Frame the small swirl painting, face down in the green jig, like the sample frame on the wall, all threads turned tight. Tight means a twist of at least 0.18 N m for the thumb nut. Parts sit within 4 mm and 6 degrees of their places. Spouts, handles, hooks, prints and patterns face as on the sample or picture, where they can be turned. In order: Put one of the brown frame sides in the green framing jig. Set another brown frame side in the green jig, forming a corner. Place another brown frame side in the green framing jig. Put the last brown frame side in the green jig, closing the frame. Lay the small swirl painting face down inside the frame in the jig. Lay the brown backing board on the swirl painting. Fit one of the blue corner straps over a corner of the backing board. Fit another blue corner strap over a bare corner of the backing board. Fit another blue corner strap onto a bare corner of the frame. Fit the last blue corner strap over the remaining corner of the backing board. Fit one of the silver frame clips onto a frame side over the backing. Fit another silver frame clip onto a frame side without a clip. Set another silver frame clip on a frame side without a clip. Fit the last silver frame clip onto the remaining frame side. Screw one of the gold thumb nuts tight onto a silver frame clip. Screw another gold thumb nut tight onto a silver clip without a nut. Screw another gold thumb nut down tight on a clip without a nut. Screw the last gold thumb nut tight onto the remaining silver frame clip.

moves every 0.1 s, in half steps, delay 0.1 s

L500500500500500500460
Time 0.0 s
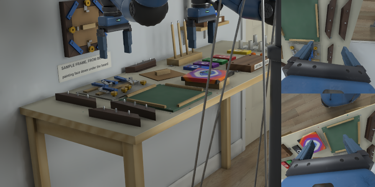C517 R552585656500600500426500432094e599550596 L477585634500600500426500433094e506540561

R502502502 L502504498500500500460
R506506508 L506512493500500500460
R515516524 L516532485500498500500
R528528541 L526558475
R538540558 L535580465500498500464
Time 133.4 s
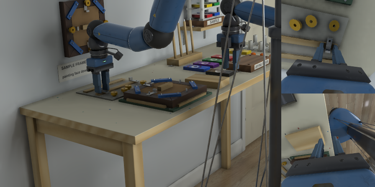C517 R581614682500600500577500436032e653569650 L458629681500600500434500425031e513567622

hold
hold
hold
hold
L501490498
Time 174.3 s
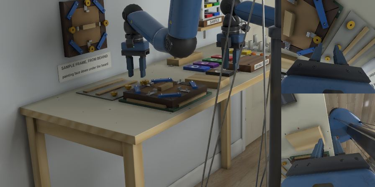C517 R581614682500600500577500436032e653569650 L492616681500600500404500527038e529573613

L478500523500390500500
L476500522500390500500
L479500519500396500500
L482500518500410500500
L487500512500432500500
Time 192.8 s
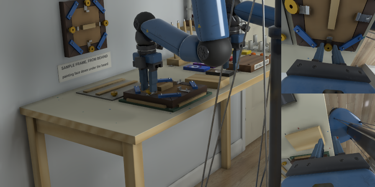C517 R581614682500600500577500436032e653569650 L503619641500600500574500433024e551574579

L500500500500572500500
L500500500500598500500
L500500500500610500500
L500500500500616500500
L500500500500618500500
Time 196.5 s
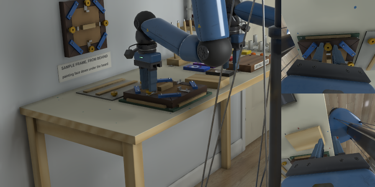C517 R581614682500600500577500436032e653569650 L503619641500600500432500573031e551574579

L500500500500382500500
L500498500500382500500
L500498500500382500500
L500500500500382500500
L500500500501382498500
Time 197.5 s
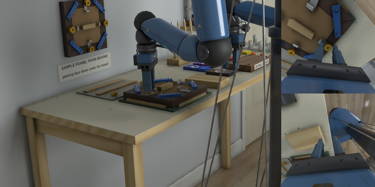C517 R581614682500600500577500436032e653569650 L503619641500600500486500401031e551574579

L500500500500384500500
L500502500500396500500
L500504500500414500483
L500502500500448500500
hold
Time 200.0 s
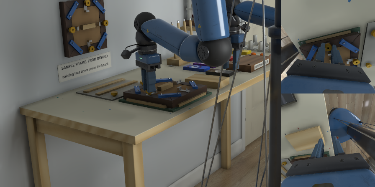C517 R581614682500600500577500436032e653569650 L503619641500600500464500593023e551574579

L500500500500536500500
hold
hold
L500500500500504500510
L500500500500504500508
hold
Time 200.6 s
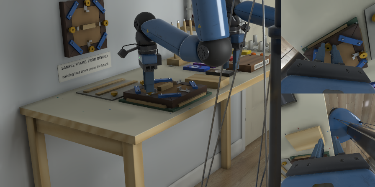C517 R581614682500600500577500436032e653569650 L503619641500600500484500599023e551574579

hold
L500500500500500500505
L500492500
L500484503500498500500
L498484517500488500500
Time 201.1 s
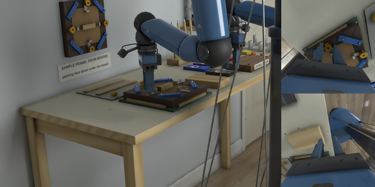C517 R581614682500600500577500436032e653569650 L503619641500600500485500599031e551574579

L497486537500472500500
L494492566500450500500
L491498590500434500500
L491500606500420500500
L489502614500412500500
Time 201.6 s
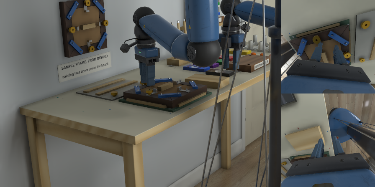C517 R581614681500600500577500436032e653569650 L502616655500600500452500588038e542576589

L489502617500410500500
L492500617501410498500
L492500614503410500500
L490500607502416501500
L491500590500430500500
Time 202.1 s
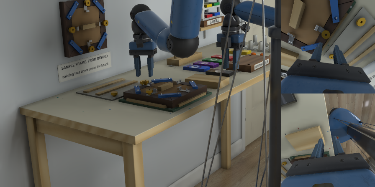C517 R581614682500600500577500436032e653569650 L499617687500600500402500522038e530573615

L493500570501446498500
L496500541503464500500
L499498520502482501500
hold
L499500502
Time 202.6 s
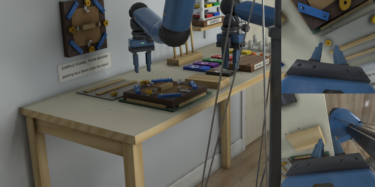C517 R581614682500600500577500436032e653569650 L498617703500600500403500478038e526567629

hold
L500500500
hold
hold
L500504500
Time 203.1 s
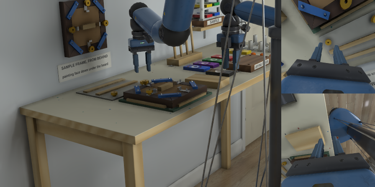C517 R581614682500600500577500436032e653569650 L498617704500600500403500478038e526567629

L500512500
L500528500
L500538500
L498540499
L498532499
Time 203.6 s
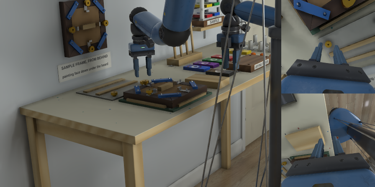C517 R581614682500600500577500436032e653569650 L498623704500600500403500478038e526567629

L500522500
L500512500
hold
L500500500
L500500500500502500462
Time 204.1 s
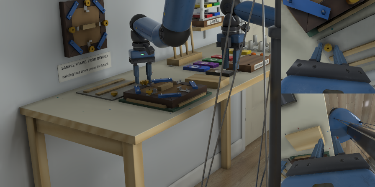C517 R581614682500600500577500436032e653569650 L497628704500600500403500478038e526567629

hold
hold
hold
hold
hold
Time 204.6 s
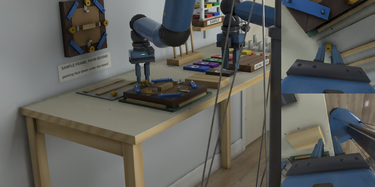C517 R581614682500600500577500436032e653569650 L497628704500600500402500479023e526567629

hold
L500498500
hold
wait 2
L500490500
L500480500500498500500
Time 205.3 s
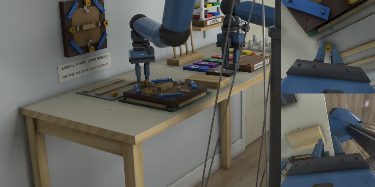C517 R581614682500600500577500436032e653569650 L497628704500600500402500479023e526567629

L504462498500492500500
L509446492500482500500
L520448483500454500500
L532462472500426500500
L541480467500408500500
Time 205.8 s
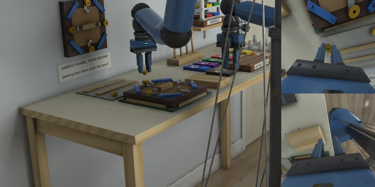C517 R581614682500600500577500436032e653569650 L501617701500600500411500454023e527568627

L545492463500396497500
L547498461500390497500
L547500461500390500500
L547500464500390500500
L548500462500390500500
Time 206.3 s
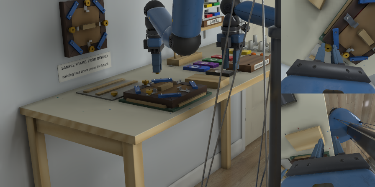C517 R581614682500600500577500436032e653569650 L513615691500600500491500400023e533573616

L547500461500390500500
L547500461500390500500
L545500463500390497500
L544500464501394498500
L539500467500406500500
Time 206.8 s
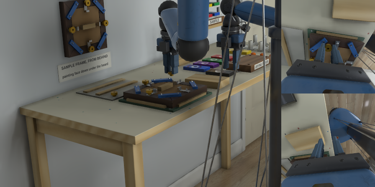C517 R581614682500600500577500436032e653569650 L526615680500600500581500442023e538575605

L531500474498424499500
L520500483498450499500
L511500491500474500500
hold
L502500501500498500500
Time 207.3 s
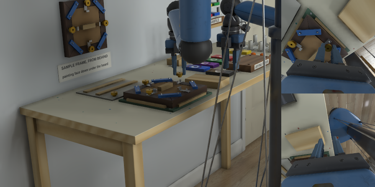C517 R581614682500600500577500436032e653569650 L532615675500600500599500489023e539576598

hold
hold
hold
L502502507
L503504515
L502506513
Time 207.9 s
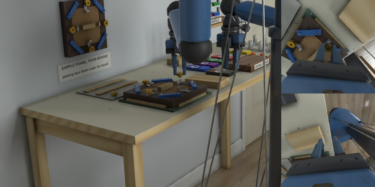C517 R581614682500600500577500436032e653569650 L532615676500600500599500489023e539576599

L502510504
L500510500
L498510499
L498510499
L501510498
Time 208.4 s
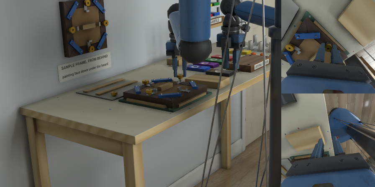C517 R581614682500600500577500436032e653569650 L533618677500600500599500489023e539576600

L501514498
L501516498
hold
L500516497
hold
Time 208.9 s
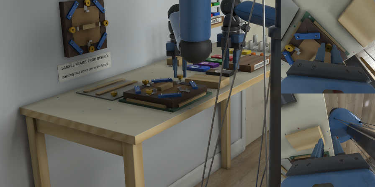C517 R581614681500600500577500436032e653569650 L533618678499600501599501490023e539576600

hold
L500506497
L500498494
L499488492
L498476493
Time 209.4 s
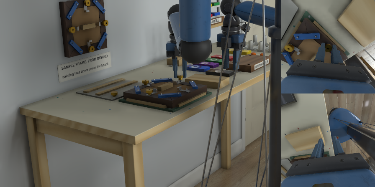C517 R581614682500600500577500436032e653569650 L533618677500600500599500489023e539576599

L498482490
L498492490
hold
hold
hold
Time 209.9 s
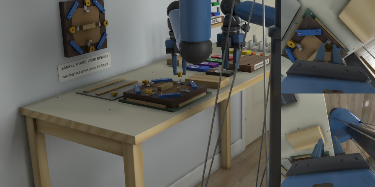C517 R581614681500600500577500436032e653569650 L532615675500600500599500489023e539576598

L501498498
L501498498
hold
hold
L500500503504500498500
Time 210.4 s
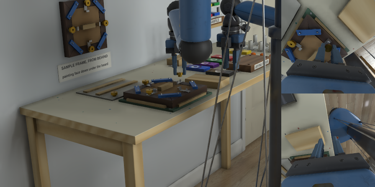C517 R581614682500600500577500436032e653569650 L532615675500600500599500489023e539576598

L502502504507500498500
L500502506513500498500
L502502507515500497500
L502500507514500499500
L502500504508500499500
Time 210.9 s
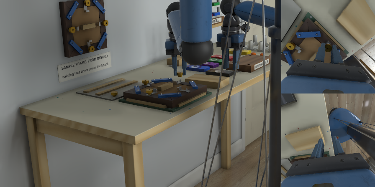C517 R581614682500600500577500436032e653569650 L533615677502600510599499489023e539576594

hold
hold
L500502500
L500504500
L500506500
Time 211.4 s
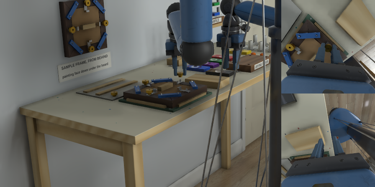C517 R581614682500600500577500436032e653569650 L533616677502599512599499489023e540576593

L500508500
L500510500
L500510500
L500510500
L500510500
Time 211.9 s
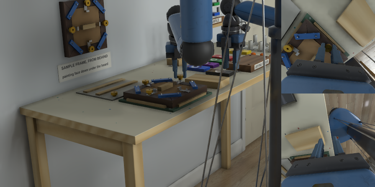C517 R581614682500600500577500436032e653569650 L533618677502599512599499489023e540576592

L500508500
L500506500
L500506500
hold
hold
L500504500500500500510
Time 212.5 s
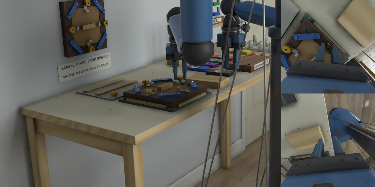C517 R581614681500600500577500436032e653569650 L533620677502599512599499489023e540576592

L500500500500500500508
L500496500
L500494500
L500494500500506500500
L501496498499514502500
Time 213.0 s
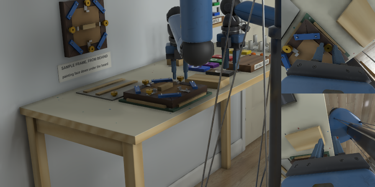C517 R581614682500600500577500436032e653569650 L533619677502599512599499489031e540576592

L500498500496530505500
L500500500493548508500
L500498500492562506500
L500498500490568505500
L498500499490562505500
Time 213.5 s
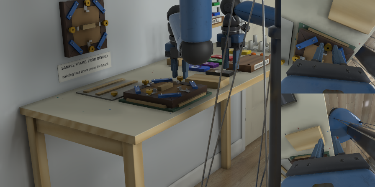C517 R581614682500600500577500436032e653569650 L533618677501600506586502449031e539576595

L498498499492552503500
L501498498493536502500
L501500498497518500500
L500502500500508500500
L500504500500502500469
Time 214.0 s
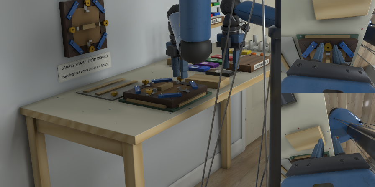C517 R581614682500600500577500436032e653569650 L533618677500600500563500422031e539576599

L500504500
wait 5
L500500500
L500502500
hold
hold
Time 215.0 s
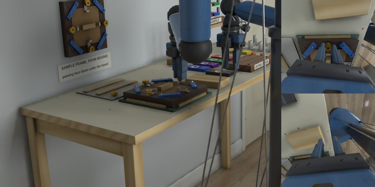C517 R581614682500600500577500436032e653569650 L533619677500600500563500422023e539576599

L500502500500522500500
L500502500500548500500
L500502500500572500500
L500502500500592500500
L500502500500602500500
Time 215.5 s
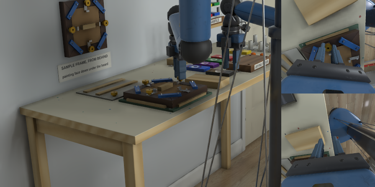C517 R581614682500600500577500436032e653569650 L533619677500600500526500403023e539576599

L500502500500604500500
L500502500500604500500
L500502500500604500500
L500502500500604500500
L500502500500606500500
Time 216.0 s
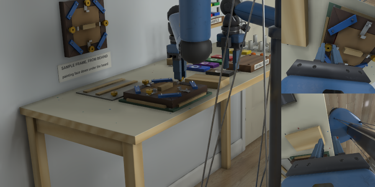C517 R581614682500600500577500436032e653569650 L533619677500600500435500424023e539576599

L500502500500606500500
L500502500500604500500
L500502500500604500500
L498502499500604500500
L498502499500604500500
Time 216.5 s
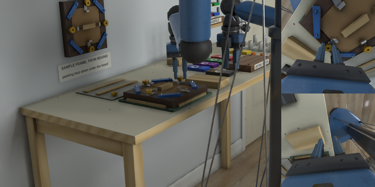C517 R581614682500600500577500436032e653569650 L533619677500600500401500512023e539576599

L498502499500604500500
L498502499500604500500
L498502499500604500500
L498502499500604500500
L498502499500604500500
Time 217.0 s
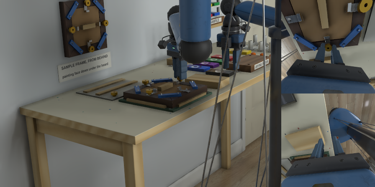C517 R581614682500600500577500436032e653569650 L533619677500600500455500589023e539576599

L500502500500604500500
L500502500500604500500
L498502499500604500500
L498502499500604500500
L500502500500604500500
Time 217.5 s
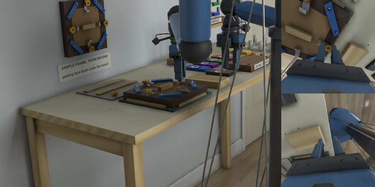C517 R581614682500600500577500436032e653569650 L533619677500600500550500587023e539576599

L500502500500600500500
L500502500500582500500
L500502500500558500510
L500502500500534500508
L500502500500514500500
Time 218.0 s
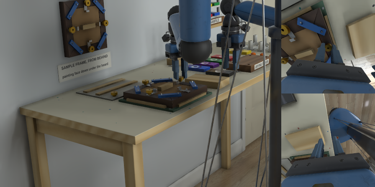C517 R581614681500600500577500436032e653569650 L533619677500600500595500531023e539576599

L500502500500504500500
hold
hold
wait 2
L500496500500464500500
L500492500500424500500
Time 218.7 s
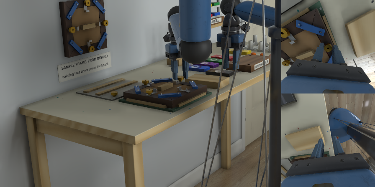C517 R581614682500600500577500436032e653569650 L533619677500600500595500531031e539576599

L499492502500402500500
L499496502500390500500
L500500500500384500500
L501500498500382500500
L501500498500382500500
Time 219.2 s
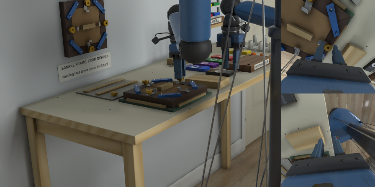C517 R581614682500600500577500436032e653569650 L533618677500600500526500596031e539576599

L500500500500382500500
L500500500500382500500
L500500500500382500500
L500500500500382500500
L500500500500382500500
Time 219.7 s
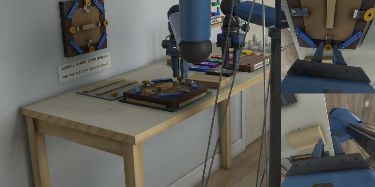C517 R581614682500600500577500436032e653569650 L533618677500600500424500565031e539576599

L500498500500384500500
L500498500500384500500
L500500500500382500500
L500500500500382500500
L500500500500382500500
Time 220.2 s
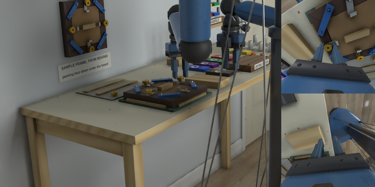C517 R581614682500600500577500436032e653569650 L533618677500600500408500461031e539576599

L500500500500382500500
L500500500501382498500
L500500500501384498500
L500502500500396500500
L500504500500414500483
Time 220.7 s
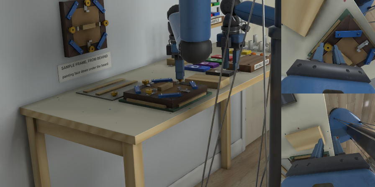C517 R581614682500600500577500436032e653569650 L533619677500600500494500400031e539576599

L500504500500446500500
L500502500500484500500
L500498500500532500500
L500498500500572500500
L500500500500598500500
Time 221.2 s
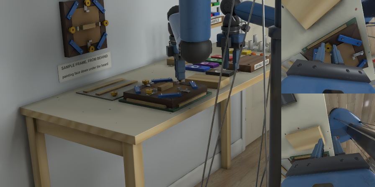C517 R581614682500600500577500436032e653569650 L533619677500600500508500400023e539576599

L500500500500610500500
L500500500500616500500
L500500500500618500500
L500500500500618500500
L500500500500618500500
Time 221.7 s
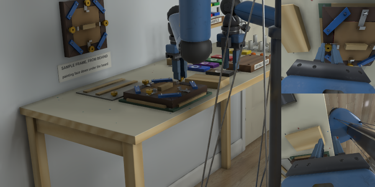C517 R581614682500600500577500436032e653569650 L533619677500600500417500445023e539576599

L500500500500618500500
L500500500500618500500
L500500500500618500500
L500500500500618500500
L500500500500618500500
